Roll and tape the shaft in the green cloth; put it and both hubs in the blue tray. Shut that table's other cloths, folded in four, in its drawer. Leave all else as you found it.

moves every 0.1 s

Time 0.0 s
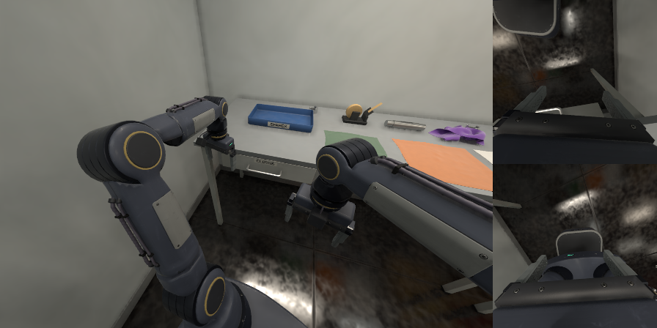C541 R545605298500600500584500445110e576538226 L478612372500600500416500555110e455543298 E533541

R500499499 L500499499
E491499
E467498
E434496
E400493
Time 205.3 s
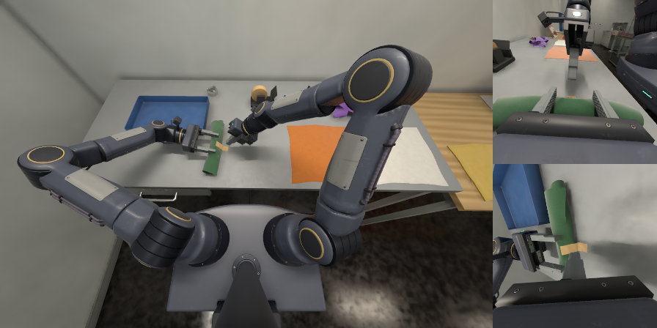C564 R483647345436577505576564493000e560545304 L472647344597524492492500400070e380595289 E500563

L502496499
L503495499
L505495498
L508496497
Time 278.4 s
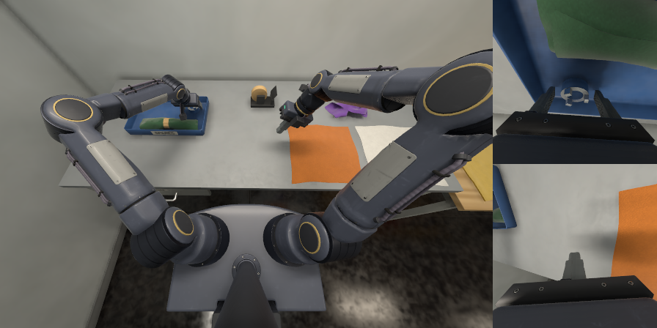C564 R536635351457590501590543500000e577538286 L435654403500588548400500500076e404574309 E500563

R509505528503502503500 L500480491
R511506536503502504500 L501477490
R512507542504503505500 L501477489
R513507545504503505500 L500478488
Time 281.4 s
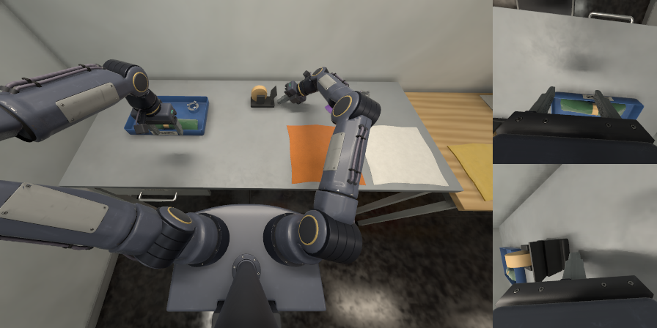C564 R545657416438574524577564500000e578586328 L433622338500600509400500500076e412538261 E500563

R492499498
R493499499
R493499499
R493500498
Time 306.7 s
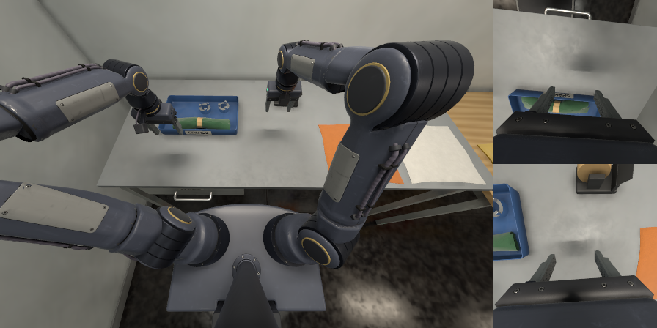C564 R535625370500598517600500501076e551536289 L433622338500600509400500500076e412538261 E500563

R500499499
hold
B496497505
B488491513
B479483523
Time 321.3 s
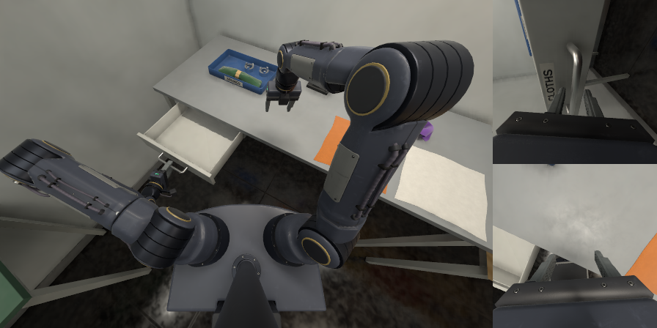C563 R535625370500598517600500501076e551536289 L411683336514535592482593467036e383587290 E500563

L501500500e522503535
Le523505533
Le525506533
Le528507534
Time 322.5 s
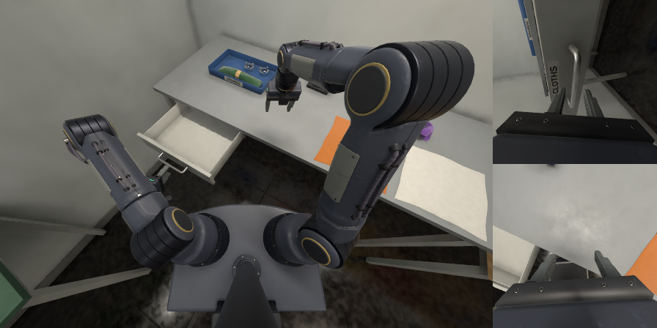C564 R535625370500598517600500501076e551536289 L409678326514536592481593467036e399590312 E500563

L501483484497506506500
L503485490495510509500
L503485494494512510500
L504483494493512511500
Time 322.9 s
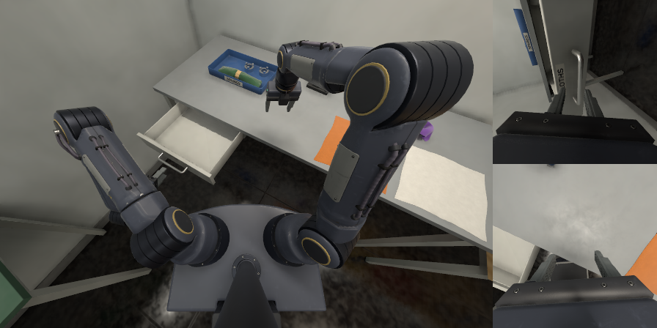C564 R535625370500599517600500501076e551536289 L410672321521543588467588465036e403581311 E500563

L504482495492513511500
L505481496492513511500
L504481496493513511500e532465496
L504481496493513511500e534467494
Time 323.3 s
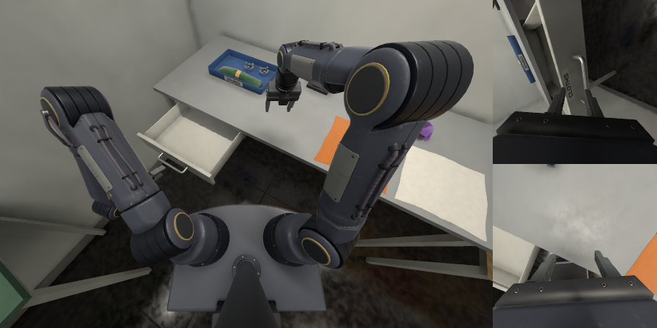C564 R535625370500599517600500501076e551536289 L411664320528556577447577464036e415565310 E500563

L504481497493512511500e534467491
L505481497493512511500e535468489
L505482498493513511500
L506482500493513511500
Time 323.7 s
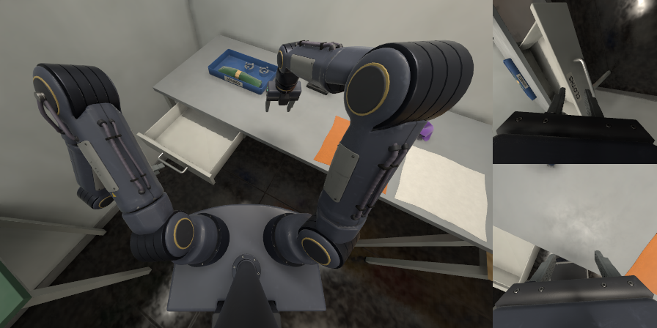C564 R535625370500599517600500501076e551536289 L413657319532569565430563468036e430552306 E500563

L508481502493513511500
L510481503493513511500
L511482505493512511500
L513482508493512511500e551491492
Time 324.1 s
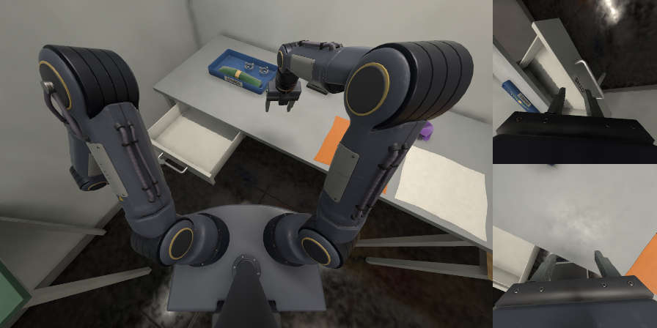C564 R535625370500599517600500501076e551536289 L416649320530580552415548476036e448542299 E500563

L514482510493513511500e553497494
L514482510493513511500
L514482510493513511500
L514482510493512510500
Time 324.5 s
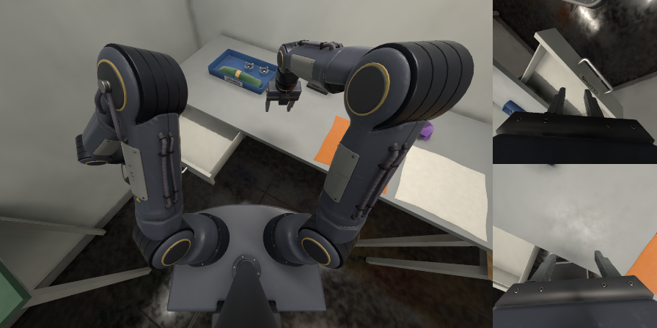C564 R535625370500599517600500501076e551536289 L422642324525589537406531488036e469542296 E500563

L514482510493513511500
L514482510493513511500
L514482510493512511500
L513482510493512511500
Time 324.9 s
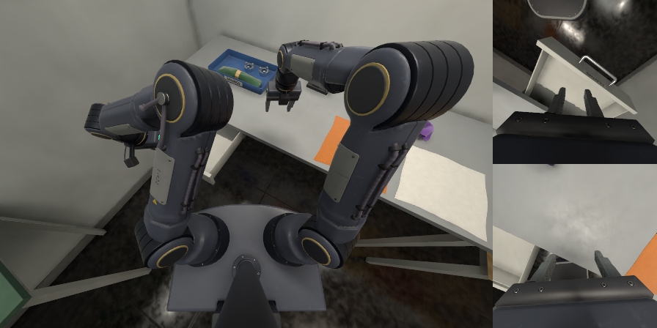C564 R535625370500599517600500501076e551536289 L427634329516596524401515504036e486546293 E500563

L513482510493513511500
L512483510493512510500
L510485508494510508500
L508488506495508507500
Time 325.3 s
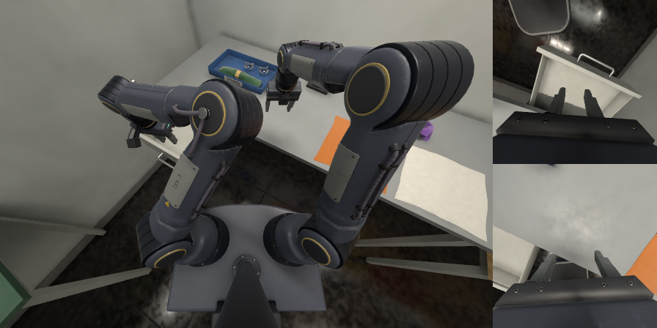C564 R535625370500599517600500501076e551536289 L432627333504599512402502519036e497550290 E500563

L506491504497506505500
L503494503498504503500
hold
hold
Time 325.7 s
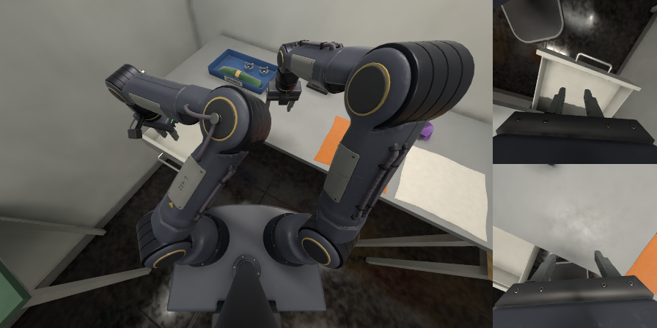C564 R535625370500598517600500501076e551536289 L434625335500600508403498526036e499552289 E500563

hold
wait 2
L500500498
hold
hold
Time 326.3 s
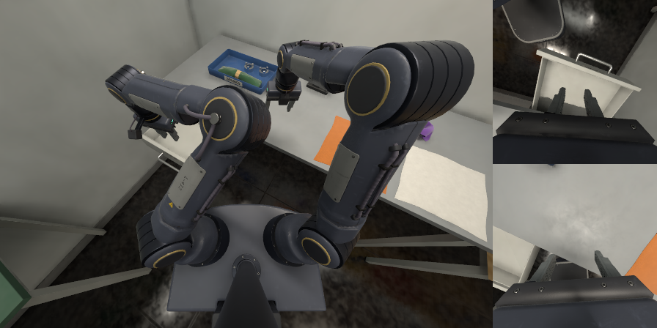C564 R535625370500598517600500501076e551536289 L434625335500600509403498526036e499552289 E500563

hold
B501497496
B505489487
B510477473
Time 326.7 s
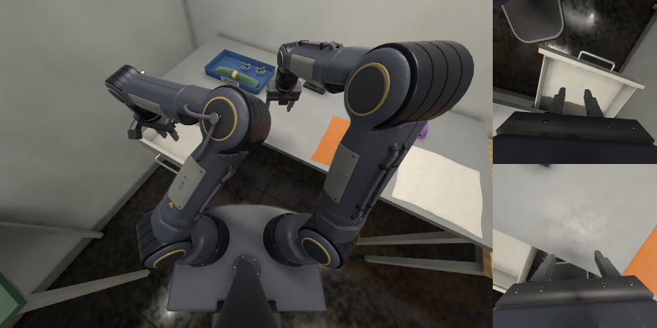C563 R535624370500598517600499501076e550536290 L434625335500600509403498526036e499552289 E500563

L503499501 B515465459
B519455447
B522448439
B524443431
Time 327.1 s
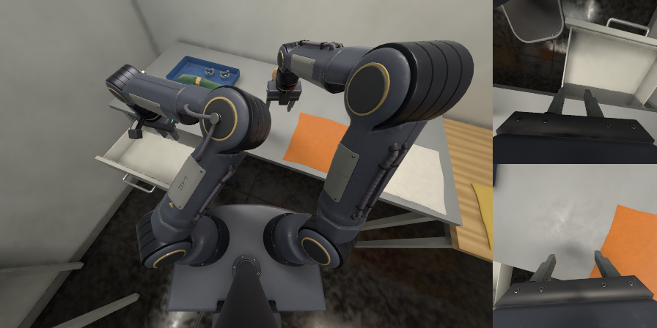C564 R535625370500599517600500501076e547536289 L434625335500600508403498526036e496552288 E500563

B524440427
B524438426
B524439428
B523445434
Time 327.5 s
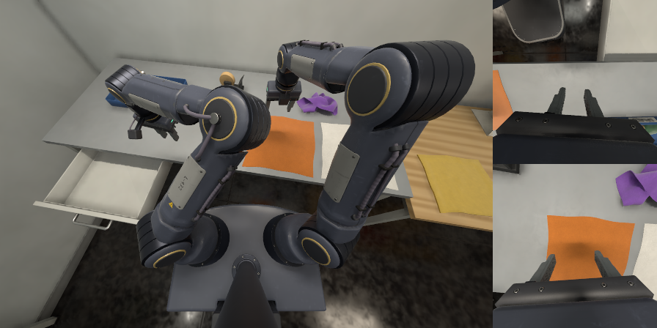C564 R535625369500599517600500501076e546535288 L434625335500600508403498526036e495552287 E500563

B521451441
B517460452
B513470465
B508482479
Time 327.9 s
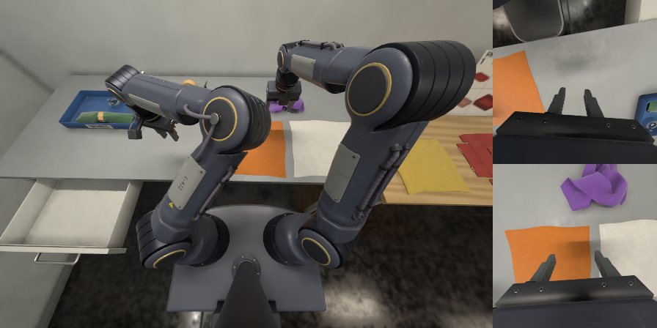C564 R534625369500599517600500501076e549535289 L433625335500600508403497526036e497552288 E500563

hold
hold
hold
hold
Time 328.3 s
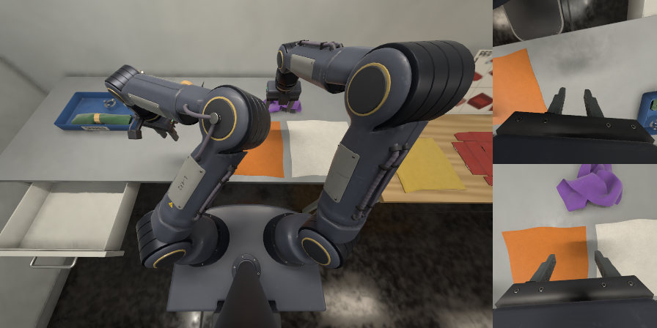C564 R535625370500598517600500501076e551535289 L434625335500600509403498526036e500552289 E500563

hold
hold
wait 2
L501501500
L502503502501502499500
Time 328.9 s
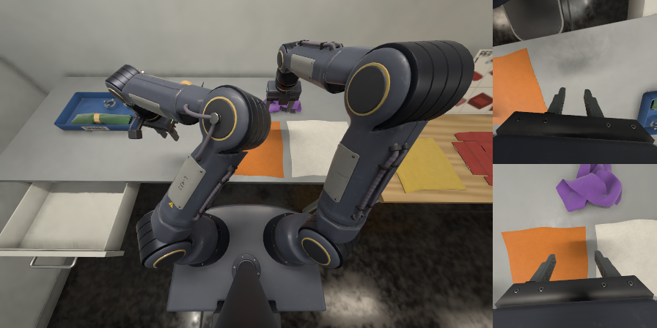C564 R535625370500598517600500501076e551536289 L434625335500600509403498526036e499552289 E500563

L503505505502504498500
L505508508502506498500
L507511510503507497500
L510514513504508496500e489494503
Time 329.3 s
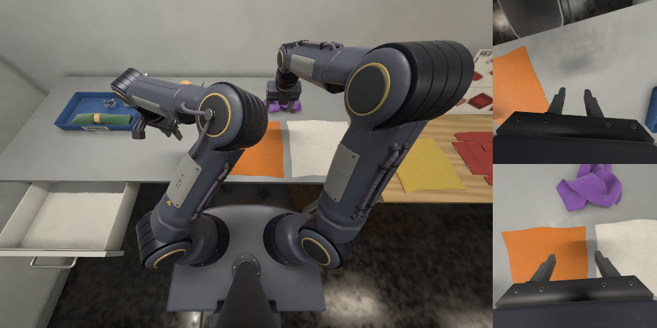C564 R535625370500598517600500501076e551536289 L436628339504599511406500533036e497551290 E500563

L512516515505510495500e487493503
L516517518506511495500e486493504
L519518519507512494500e485493504
L523518520509512494500e483492504
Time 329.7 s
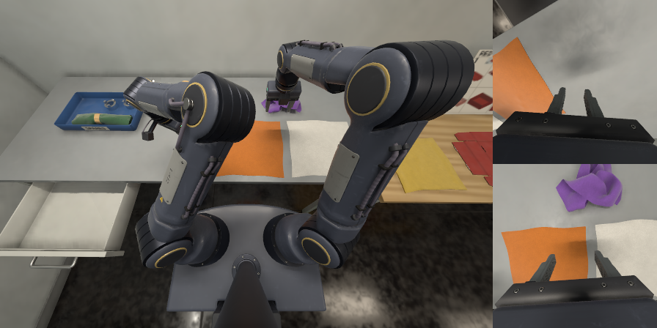C564 R535625370500598517600500501076e551536289 L442636346514597518412504547036e492548292 E500563

L526518521510513493500e481492503
L530516522511513493500e479491503
L533513523512512493500e478491503
L537510523513512492500e477491502
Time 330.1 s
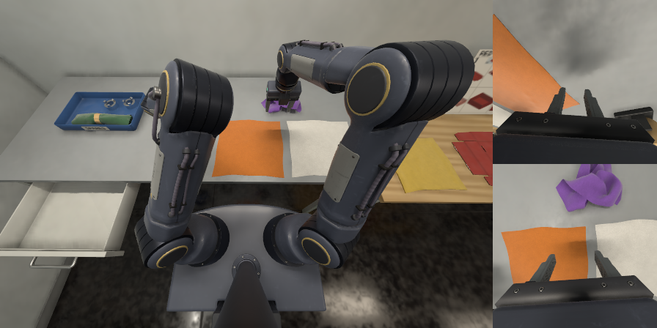C564 R535625370500598517600500501076e551536289 L455643356527592528423503563036e483544293 E500563

L540506521514511492500e476491501
L542502521515510493500e475491500
L543497519515509494500e473490499
L544492517515509494500e472491498
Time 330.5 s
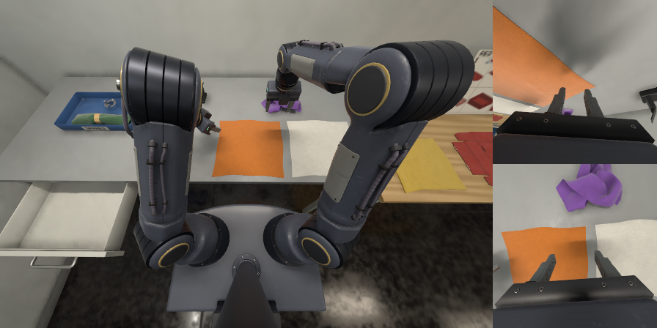C564 R535625370500598517600500501076e551536289 L472645365541582541433497574036e473541293 E500563

L546486515515508494500e471491496
L545481512515507495500e472492495
L543477509514505496500e472492494
L543473505514505497500e472493493
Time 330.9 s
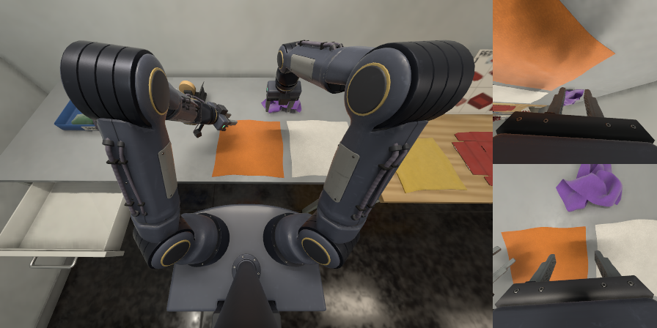C564 R535625370500598517600500501076e551536289 L490638371551569552440485579036e462537291 E500563

L540472502512505498500e473495493
L533478500510504502500e476498496
L522492502508503509500e482502504
L512510503504502517500e488507513
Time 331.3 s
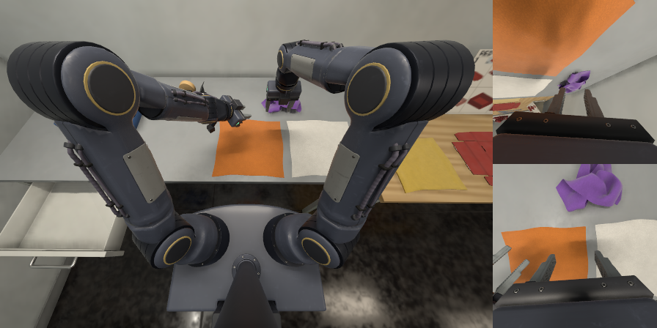C564 R535625370500598517600500501076e551536289 L504630372552563558446471579036e452536289 E500563

L502523503500502522500e491511520
L493528501497502523500e490514523
L484524499495501522500e486514520
L476519494493501521500e481513516
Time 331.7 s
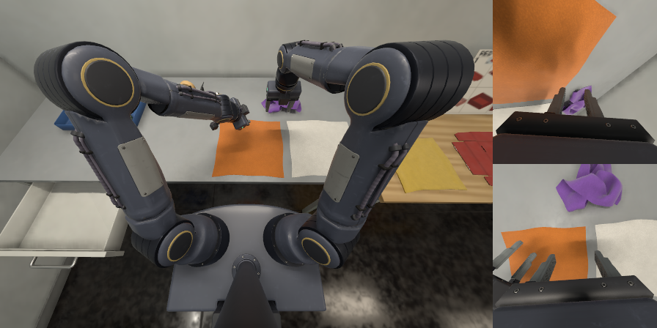C564 R535625370500598517600500501076e551536289 L502641373530578555460458582036e447541297 E500563

L469512491491501518500e476511511
L464508486489502517500e472509507
L464504482487503514500e472508503
L466500479486505513500e472507500
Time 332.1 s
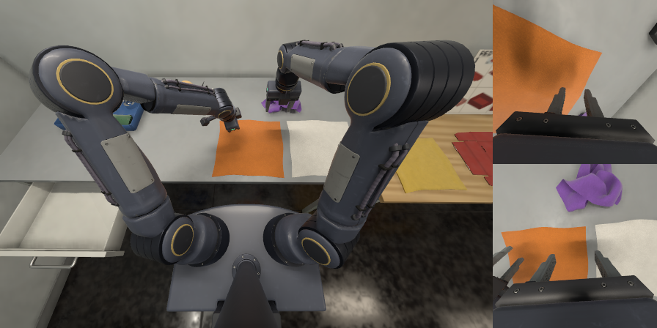C564 R535625370500598517600500501076e551536289 L488644368512590541472463589036e436544300 E500563

L470498476486506511500e475507499
L474496475486507508500e477506498
L478494476486507506500e480506497
L481493477487507505500e482505497
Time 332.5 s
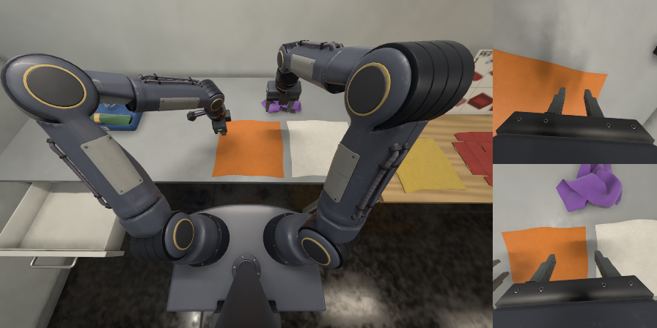C564 R535625370500598517600500501076e551536289 L477643358503598521485479597036e427547298 E500563

L484492478488507504500e485505497
L487492479489507503500e487504497
L490493482491506501500e489504498
L492494486493505501500e491503498
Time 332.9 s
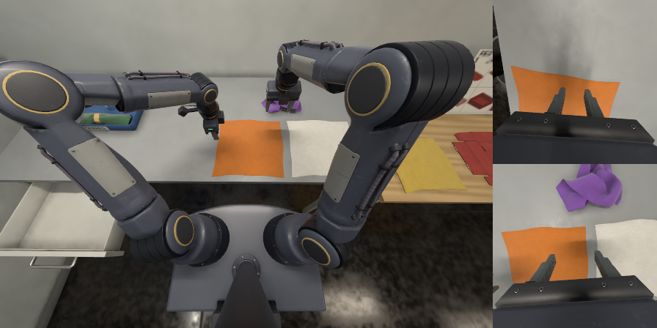C564 R535625370500598517600500501076e551536289 L471640350500600506495494600036e421548296 E500563

L494495489495504501500e494502499
L497496492496502500500
L498498496498501500500
hold
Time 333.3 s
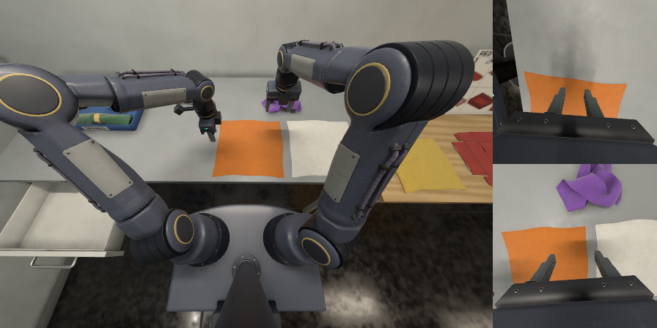C564 R535625370500598517600500501076e551536289 L470639347500600500499500600036e419548296 E500563

hold
L501499499
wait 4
L501499500
hold
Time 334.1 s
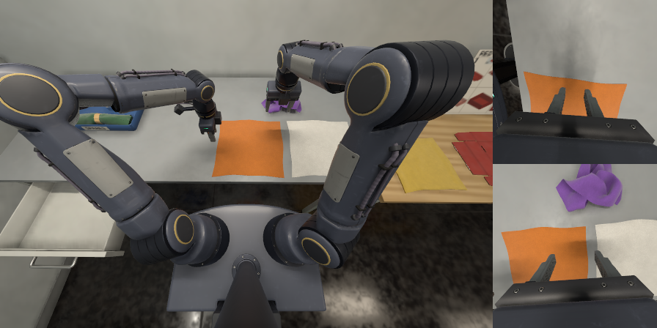C564 R535625370500598517600500501076e551536289 L470639347500600500499500600036e419548296 E500563

hold
hold
R500500498500498500460
R501501497500496500500
R501502496500493499500
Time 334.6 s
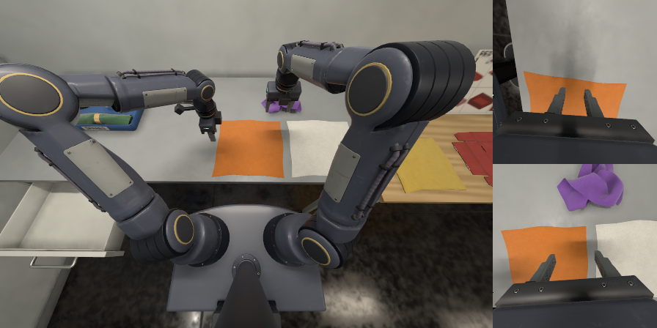C564 R535625369500599517600500504076e552535289 L470639347500600500499500600036e419549296 E500563

R502503495499490499500
R502505493499486499500
R502506491499483499500
R502507490498482498500
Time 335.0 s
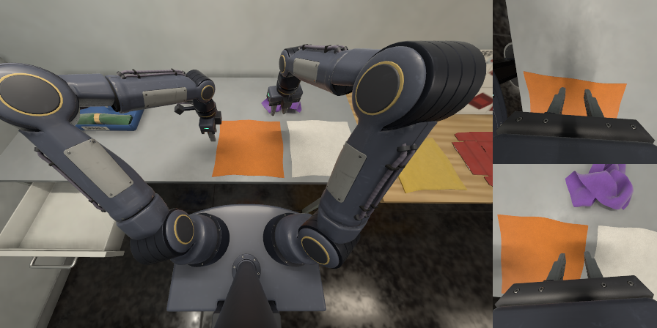C564 R536627367498599516597498522036e554535289 L470639347500600500499500600036e419549296 E500563

R502506490498482498500
R502506490498482498500
R502506491499482499500
R502507491499481499500
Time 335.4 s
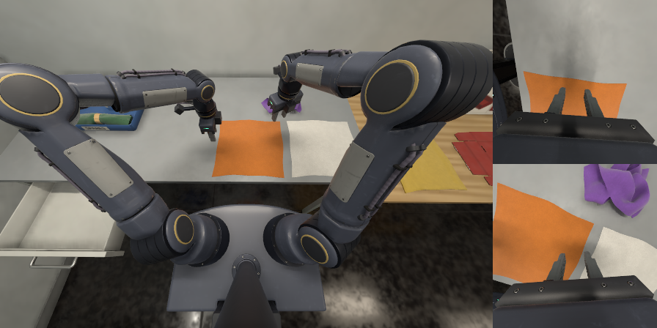C564 R536630363497599513588497547036e557535289 L470639347500600500499500600036e419549296 E500563

R502507491498481498500
R502506491498482498500
R502506490498482498500
R502506490499482499500
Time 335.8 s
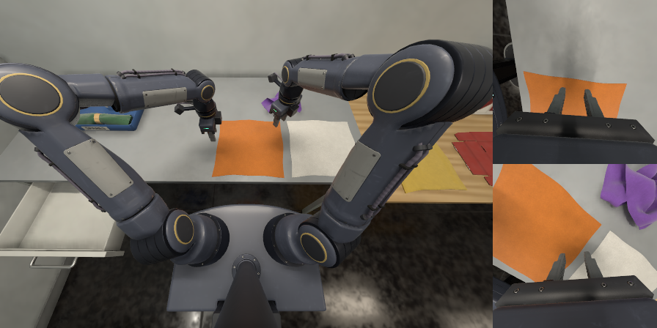C564 R537633360497600509572496569036e560536289 L470639347500600500499500600036e419549296 E500563

R503507491499482499500
R503507491499482499500
R503507491498482498500
R502506490498481498500
